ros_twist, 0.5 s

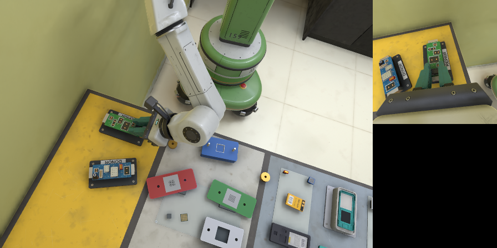R 748 -337 908, -10 -75 -66, -99 13 0, 21. Base. Camera 1005 -218 1591, -40 3 -92, -17 98 11

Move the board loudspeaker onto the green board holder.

twist: {linear: {x: 0.000, y: 0.000, z: 0.002}, angular: {x: 0.00, y: 0.00, z: 0.00}}
gripper: {position: 0.037}
cmd_vel: {linear: {x: 0.000, y: 0.000}, angular: {z: 0.000}}
